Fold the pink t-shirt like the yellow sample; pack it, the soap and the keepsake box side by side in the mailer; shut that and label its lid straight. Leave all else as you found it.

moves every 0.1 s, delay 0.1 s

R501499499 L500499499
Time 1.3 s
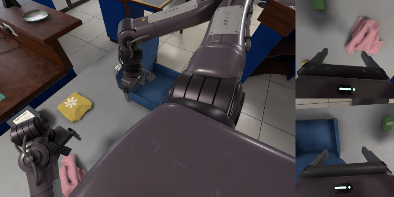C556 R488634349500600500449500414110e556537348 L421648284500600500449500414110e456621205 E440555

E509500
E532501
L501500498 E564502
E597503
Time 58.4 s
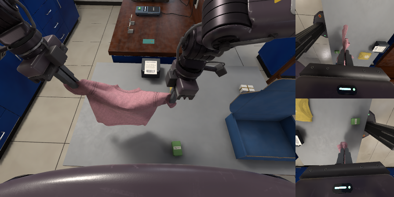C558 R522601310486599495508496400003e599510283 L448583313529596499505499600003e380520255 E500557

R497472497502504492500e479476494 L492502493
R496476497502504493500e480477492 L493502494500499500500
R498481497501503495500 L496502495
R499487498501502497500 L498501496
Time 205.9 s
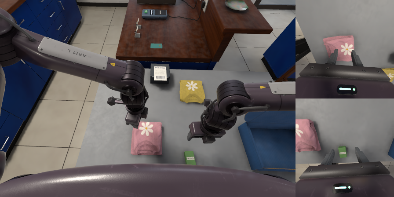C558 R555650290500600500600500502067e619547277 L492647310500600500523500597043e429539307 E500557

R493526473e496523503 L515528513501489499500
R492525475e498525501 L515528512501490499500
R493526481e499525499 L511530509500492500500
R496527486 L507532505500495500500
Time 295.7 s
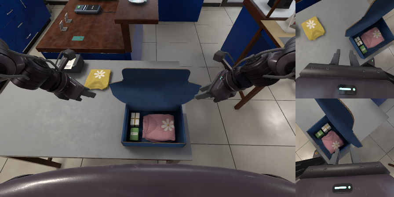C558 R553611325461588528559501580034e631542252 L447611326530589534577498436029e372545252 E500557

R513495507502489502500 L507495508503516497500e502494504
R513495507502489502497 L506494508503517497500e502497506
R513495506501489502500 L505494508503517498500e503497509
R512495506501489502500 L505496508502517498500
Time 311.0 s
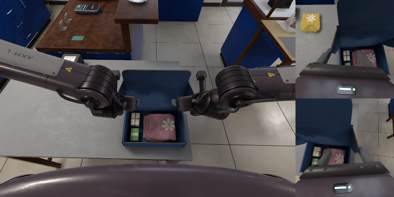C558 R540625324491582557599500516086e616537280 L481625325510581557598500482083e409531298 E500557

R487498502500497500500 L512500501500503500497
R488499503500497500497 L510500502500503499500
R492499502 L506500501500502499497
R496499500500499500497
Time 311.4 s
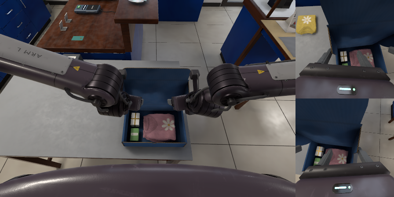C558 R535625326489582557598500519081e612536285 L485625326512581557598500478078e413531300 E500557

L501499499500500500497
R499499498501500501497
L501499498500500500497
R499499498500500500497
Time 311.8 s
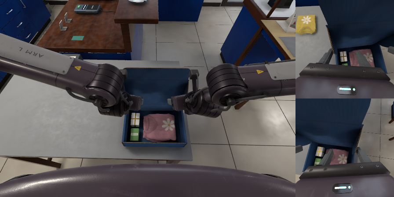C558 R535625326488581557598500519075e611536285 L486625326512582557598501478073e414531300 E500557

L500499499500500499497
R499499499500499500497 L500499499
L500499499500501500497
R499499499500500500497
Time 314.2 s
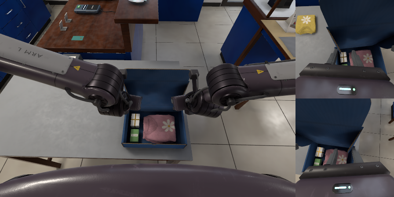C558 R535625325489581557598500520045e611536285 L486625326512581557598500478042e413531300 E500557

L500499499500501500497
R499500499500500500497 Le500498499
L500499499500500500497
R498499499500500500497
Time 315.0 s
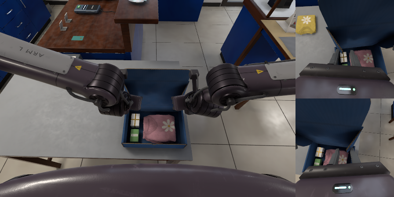C558 R535625326489582557598500519034e611537285 L486625326512582557598501478034e414531300 E500557

R498499499 L500499499
R496499502e496496503 L503499502500501500500
R493499505500499500500 L506499506500502500500
R492499506500498500500 L507499506500502500500
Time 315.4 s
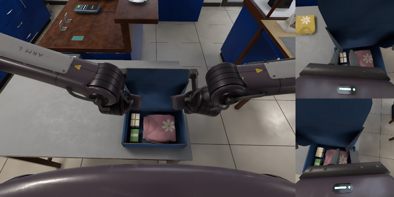C558 R534624327488582557598500520031e611536286 L487624327513582556597500478032e413531300 E500557

R493500506500497500500 L506500506501502500500
R494500507 L506500506501502500500
R494499506 L505499506500502500500
R496499503501499501500
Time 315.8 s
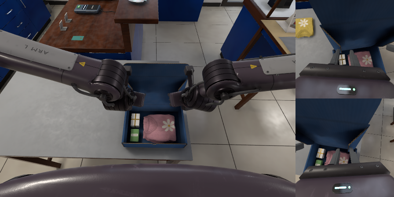C558 R531625330487582556597500523030e609535287 L489625330514581556597501475031e415531301 E500557

hold
hold
hold
hold
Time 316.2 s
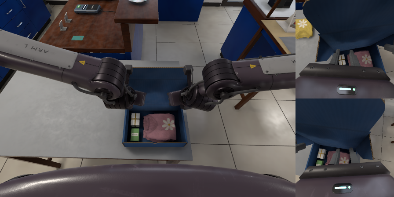C558 R531624330486581557597501524030e609536287 L490624331515581556597500474031e415531300 E500557

hold
hold
R501496497498502501500 L498497497499498498500
R502493494497504502500 L497494494497496497500
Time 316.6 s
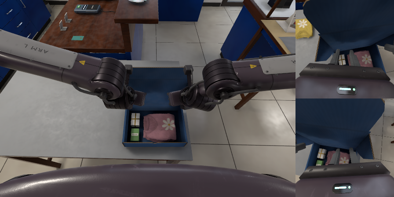C558 R531624330486581556597501523030e609536287 L490624331515582556597500475031e414531300 E500557

R503490491496506504500 L496490491496494496500
R504487489494508506500 L495487488494492494500e491493493
R506485487493510507500 L494485487493490492500
R508485486492512508500 L492484487492488492500
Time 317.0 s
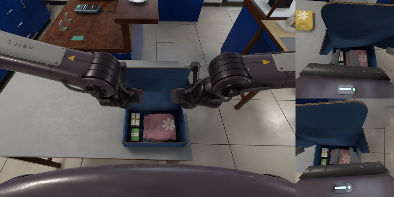C558 R533620327485585551599510513030e612534284 L488620327516584551598491485031e411529298 E500557

R509488488491512509500 L490488488491488491500
R510491491491512509503 L489492490491488491503
R511494493491512508500 L488494492491488491500
R511496493491512508505 L488496493491488492500
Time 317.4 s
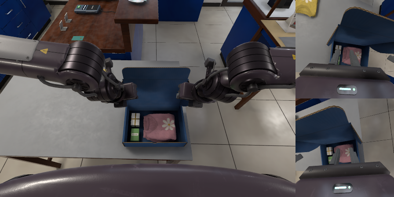C558 R537615322482589543597523492030e618534277 L483615323519588543597477506031e402529293 E500557

R511496494492512509500 L488496493492488492500
R512496494492512509500 L488496493492488491500
R512497493492512509500 L488496493491488491500
R512497493491512508503 L488497493491488491504
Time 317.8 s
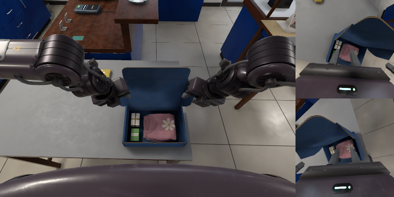C558 R542614320478591536591533473035e624537267 L479614321523591536591467525034e393532285 E500557

R512496493491512508500 L488496493491488491500
R511496494492512509500 L488496494491488492500
R511496494492512509500 L488497494492488492500
R511497495491511508506 L489497495492488491505
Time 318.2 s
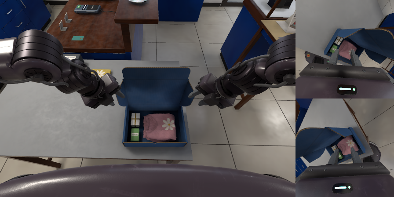C558 R547612318471591529579539453038e629541258 L474612318529592528580461546038e385535276 E500557

R510498498491511508500 L490498498491488491500
R509499501491512509504 L490499501491488491505
R508500503491512509500 L491500503492488492500
R508500504492512508504 L491500505492488492504
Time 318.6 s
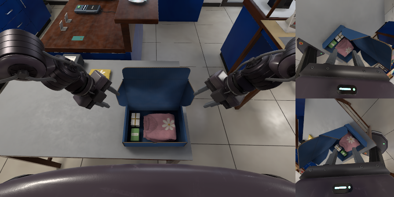C558 R552612318463590521561541432048e631544252 L469612318538590521562458567048e379539268 E500557

R508500505492512508500 L492500505491488491500
R507500504492512509504 L492500504491488491504
R507500504492512509500 L492499504492488491500
R508499505491512509504 L492499504492488491504
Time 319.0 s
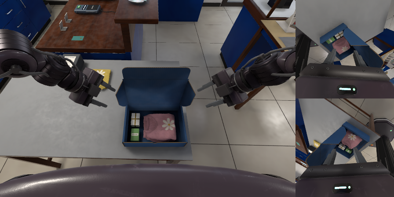C558 R556612320454587518541538417056e632546248 L465612320546587517542462582056e376543262 E500557

R508499505491512509500 L492500504491488491500
R507500505492512508504 L492500505491488492504
R507500505492512508500 L492500505492488492500
R507500505491512509503 L493500506492488491503
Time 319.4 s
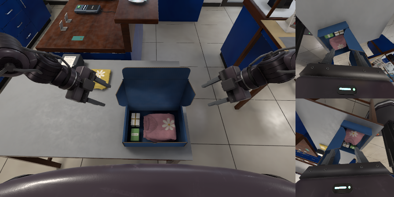C558 R559612323446583515520531407064e632547246 L462612323554583515521469593064e374545258 E500557

R505501507492512509500 L495501507492488491500
R503502508492512508500 L496502508491488491500
R501503510491512508500 L499503511491488491500e500499503
R498504512491512509503 L501504512492488491503
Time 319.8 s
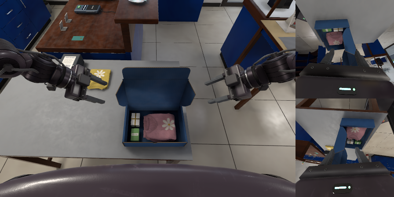C558 R561613326438577516499519402067e632548245 L460613327562577515500481598067e373547255 E500557

R497505513492512509500 L502504513492488492500
R498504512492512509500e498497507 L502505512492488492500
R498503510493510508500 L502503510493489492500
R498502509494509506500 L501503508493491493500
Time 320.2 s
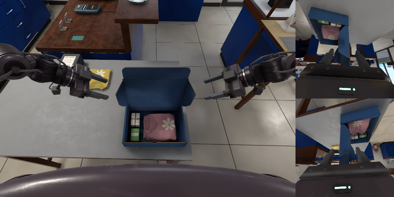C558 R560615332431570518479504402070e632548248 L461615333569571518480495598070e374547257 E500557

R499503506495507505500 L500502507495493495500
R499501505497505504503 L500501505497495497503
R500500502 L500500502499498498500
hold
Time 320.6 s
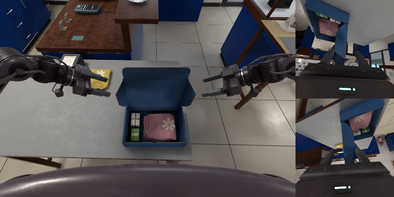C558 R560616335428567520470496405070e631548249 L461616336571567520471503596070e374548258 E500557

L500499498500500500500
R499499498500500500503 L500499498500500500503
hold
R500500499
hold
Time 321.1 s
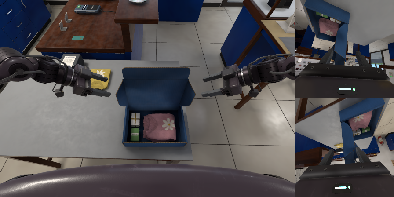C558 R560616335428567520470496405073e631548250 L461616336572567519471503596073e374548258 E500557

hold
hold
R494504502500500500495 L506505502500500500495
R488509505500500500487 L512510505500500500487
R484511506 L515511506
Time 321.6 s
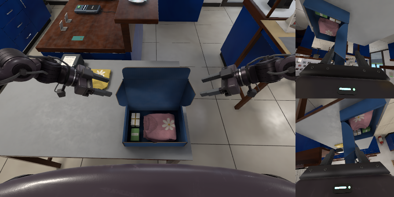C558 R558618337428566520470496405062e631548251 L463618337572567519471503596062e374548260 E500557

R484509504500500500494 L515509504500499500494
R485504499 L514505499
R487503496 L513504496
R489500497 L511502498501500501500
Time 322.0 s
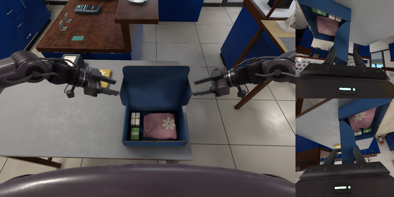C558 R551621338428566519471496405054e630548256 L469621338572567519471504595054e377549265 E500557

R491499497 L509499498
R493500496502501500500 L506499497502500500500
R495500495504500500497 L504499494503500500497
R498500491506500500500 L502500490506500500500
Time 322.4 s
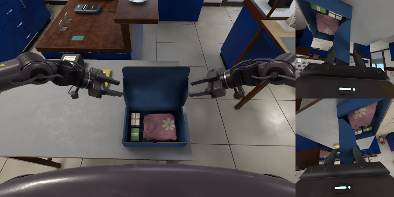C558 R548621336428566521470498405054e630548256 L473621337572567520471502596054e377550266 E500557

R499501486509500500500 L501501486509500500500
R500502482512500500500 L500503482512500500500
R500504480514500500500 L500504480514500500500
R500505480515500500500 L500506480514500500500
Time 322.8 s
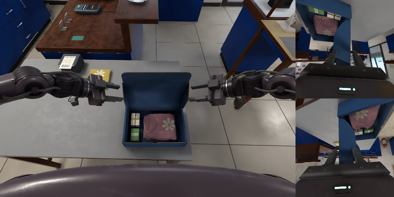C558 R548622330428562530470512405051e632550248 L473622331572563530471487595051e374551259 E500557

R500506480514500500500 L500506481514500499500
R499507481514500500500 L500507482514500499500
R499507484513500500500 L499507483513500500500
R500504490508500500500 L499504490508500500500
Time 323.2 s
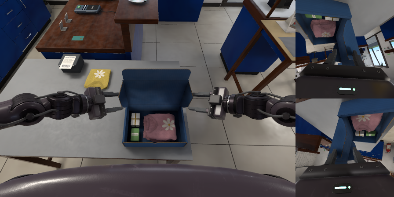C558 R547625324428556542470530409051e633552235 L473625324572556541471470591051e372553250 E500557

hold
L500500500
L500500500500500500500
hold
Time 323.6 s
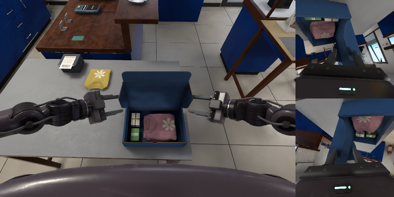C558 R548626321428553546470537412051e633552233 L473626322572553545471464588051e371554247 E500557

hold
L500499497
hold
hold
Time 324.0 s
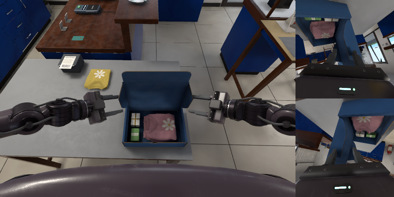C558 R548626321428553546470536412051e633552232 L473626322572553546471463588051e371554247 E500557

hold
R504499501499498500503 L496499501499502501500
R510498503497496499504 L490497503497504501504
R517497506495494497500 L483496506496506502500
R521496508494492497500 L479496508494508503506
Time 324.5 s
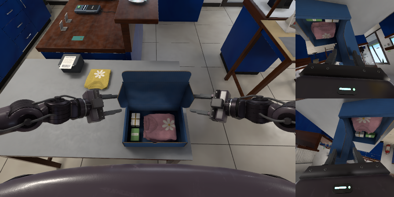C558 R550625322427554542473535410055e633552233 L471625322573554542474465590051e371553246 E500557

R519495510493490497500 L481495510493510503500
R513496512492488497503 L486496512492512503503
R505496513491488497500 L494496513491512503500e506492533
R499496513491488497500 L501496514491512503500e511492539
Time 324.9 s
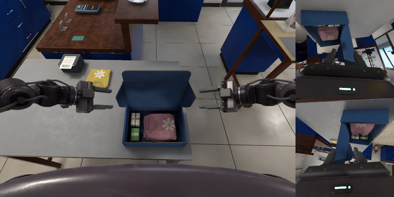C558 R557624327425561525489526404058e633551241 L463624327575561525489474596058e372552250 E500557

R497495513491488497500 L503496513491512503500
R496496512491488498500 L504496511491512502500
R494496512492488498500 L505495511491513502500
R492497511492487498500e477489549 L507496511492513502500
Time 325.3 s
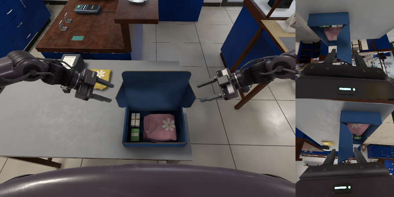C558 R557622332424565505505514401058e629549259 L464622332575565505505486599058e377549266 E500557

R490497509493488499500e475488544 L509497510493511501500
R490498508494490499500 L510499508494509500500
R492498504495493499500 L508498505496507500500
R493498502497495500494 L506498502497505501494
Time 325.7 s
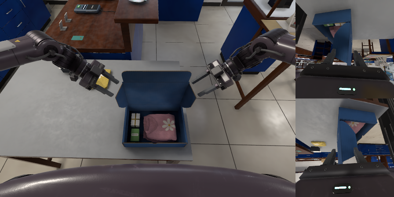C558 R553621337427566482525501403058e619544277 L468621337573566482525499597058e387546281 E500557

R491499499 L508499499499503501500
R490499497500499500488 L511499498500501500488
R489499497 L512499497
R488499497500500500493 L511500497500500500493
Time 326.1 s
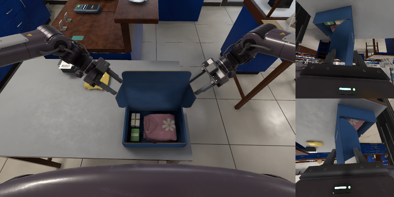C558 R549621338428565476530498404050e616543281 L472621338571566476530502595050e391545286 E500557

R489500498 L510500497
R490500498500501500497 L509500498500500500497
R492499497 L507499497
R495499497501500500500 L505499497
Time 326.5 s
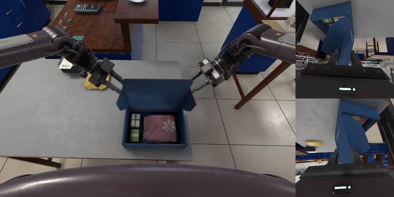C558 R545621337428565476529497404040e615544282 L476621338571566476530502595040e393546287 E500557

L504499497
hold
hold
hold
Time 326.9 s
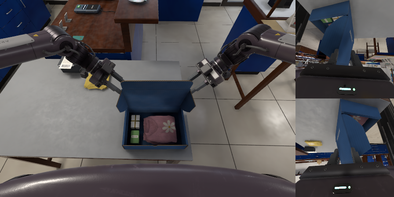C558 R544621337429566476530498405041e615544282 L477621337571566476531502595040e393546288 E500557

R503495499501499500500 L497495499502501499500
R509491499503497499500 L490491499503502500500
R515490499505495498500 L484490498505504502500
R516488497507493498500 L484489497507508503500e501481500
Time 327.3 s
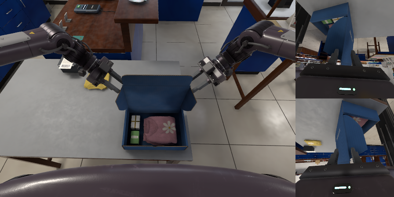C558 R547619337430567476533500406040e615543282 L474619337570567476533500594040e392545287 E500557

R515488496509490497500 L485489496508511504500e506480503
R514490495510488495497 L487489496510512504497e506482502
R512491496510487495500 L488490496511513505500
R510491495510487495500 L488490495510513505500
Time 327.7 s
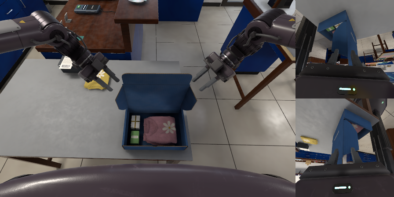C558 R553615336437573475546509412040e615536281 L468615337563573474547491588040e392537286 E500557

R511490495510487495500 L488490495510513505500
R511490495510487495500 L488491495510513505500
R509491494511487495500 L491492494511513504500
R506493494511487495500 L494493494511513504500
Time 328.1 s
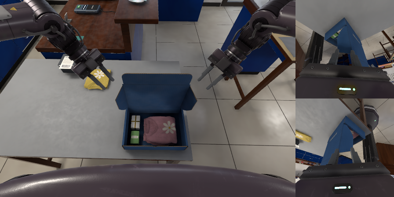C558 R558611335449582476565519427037e614530279 L463610335551583476566481573037e393530284 E500557

R502495493510487496500e499497499 L497495494510513505500
R500497493510487496500e501501499 L500497494510513505500
R499498494510487495500 L501498493510513505500
R498497494511487495500 L502497493510513505500
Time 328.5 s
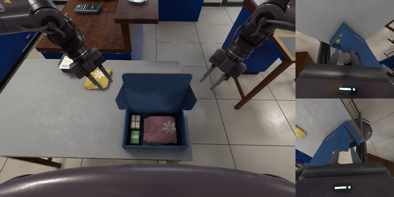C558 R559609332459589480580525445037e616528277 L462609333541589480580475554037e394525283 E500557

R498497493511487495500 L501497493511513505500
R498497493511487496497 L501497493511513504497
R498497493510487496500 L501498493510512504500
R498497494510487495500 L502498494510512505500
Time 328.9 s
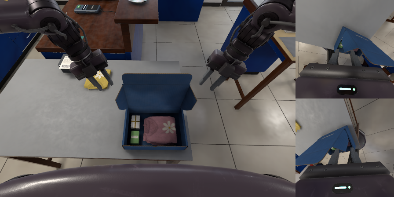C558 R559608330469594488591526467037e617526274 L462608330531594488591474533037e394521281 E500557

R498497495510487495500 L502497495511513505500
R498498494511487496500 L502497495511513504500
R497498494511488496500 L502498494510513504500e499500499
R496499494510488496500 L503499493510513505500e499504501
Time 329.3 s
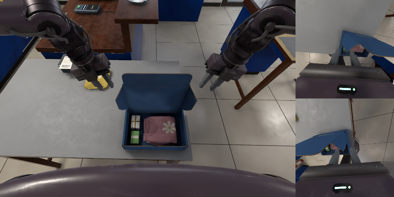C558 R558607328477597499597523489034e618524271 L463607328523597499597477510034e394518279 E500557

R494501494510487495500 L504501494510513505500e501502502
R493502494511487495500 L506502495510513504500
R493502494511487496500 L507503495511513504500
R493503494510487496500e503507500 L507503494511512505500
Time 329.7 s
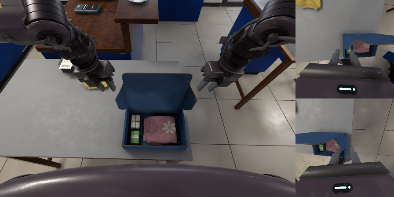C558 R555607326483598510598516512034e620524268 L466607326517598510598484487034e394518279 E500557

R493503494510487495500e502507502 L507502493511512505500
R493502494510487495500e501501500 L507502494510513504500
R494501495510489496500 L506503495509512504500
R494502495508491497500 L504502495508510503500
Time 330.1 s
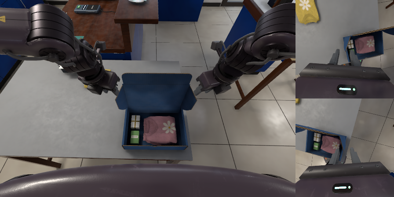C558 R553609324487597521595507531034e621526268 L468609324513597521595494469034e395516280 E500557

R495502496506493498500 L503501496506507502500
R497501497504494498500 L503500497504505502500
R498500498502497499500 L502500498502503501500
hold
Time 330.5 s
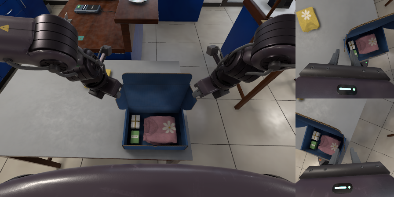C558 R551610323488595529591499542034e621526267 L470609323512595529590502457034e397515281 E500557

hold
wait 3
L499500499
L499500500
hold
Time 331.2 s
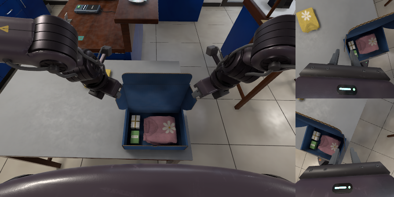C558 R550610323487595529591499542034e621526267 L470610323513595529590501457034e396516280 E500557

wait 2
R500499499
R499499501 L499499501 B498499500
R498499503 L498499503 B496499500
R498499504 L498499504 B494498500
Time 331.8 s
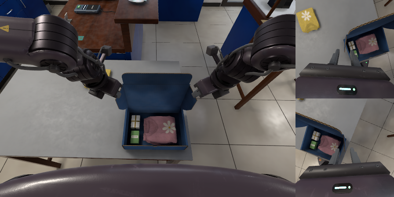C558 R550610323487595529591499542034e621526267 L470610324513595529590501457034e397516280 E500557

R497499506 L497499506 B492497500
R497499508 L496499508 B490497500
R497499509 L496499509 B488497500
R496499511 L496500511 B487496499
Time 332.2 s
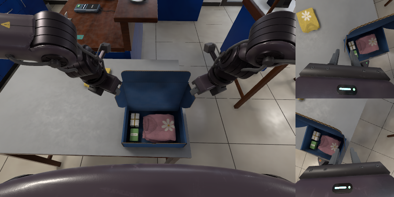C558 R549610327487595529591499542034e620525269 L469610327513595529590501457034e396516280 E500557

R495499512 L495500512 B487495499
R495499513 L495499512 B486495500
R495500514 L495499513e503499502 B485496500
R495500513 L495499514e504498503 B485496500
